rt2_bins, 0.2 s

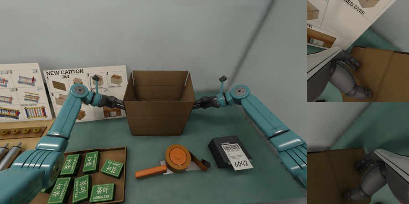R 589 -173 151, -13 98 -12, 54 -3 -84, 67, tips 14 6 124, 21 89 125, 4 87 125. L 588 123 151, -17 -98 -12, -53 -1 85, 67, tips 12 -5 124, 21 -86 126, 4 -87 126. Base. Head 0 44. Camera 156 0 592, 72 0 -69, 0 -100 0

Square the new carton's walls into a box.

0 127 119 124 130 136 130 85 128 129 128 127 127 128 128 127 128 128 143 124 125 136 130 82 128 127 128 127 127 128 128 129 128 128 128 128 128 128
